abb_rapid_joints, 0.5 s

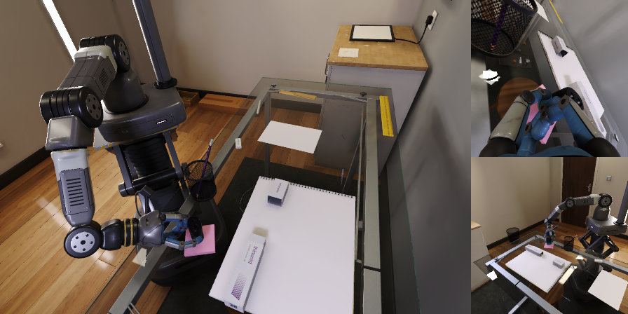R joints 16 88 53 64 82 -53, 470 75 52, 1 93 -38, 100 0 1, 39, tips 0 -5 122, -16 0 78, 0 46 124, 13 0 99. Torso joints 241. Camera 844 82 563, -72 24 -66, 38 92 -8
MoveAbsJ [16.1,88.4,52.7,63.8,81.9,-52.7], vmax, fine, tool0;
g_MoveTo 38.5;
Set_thumb [0.0,-5.5,122.0];
Set_index [-16.5,0.0,77.5];
Set_middle [0.0,46.4,124.4];
Set_ring [12.5,0.0,99.3];
Set_torso [241.3];

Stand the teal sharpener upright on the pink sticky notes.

MoveAbsJ [16.2,91.3,49.2,63.7,82.2,-52.1], vmax, fine, tool0;
g_MoveTo 23.7;
Set_thumb [0.0,0.8,118.1];
Set_index [-17.3,0.0,79.5];
Set_middle [0.0,36.2,123.5];
Set_ring [18.5,0.0,91.6];
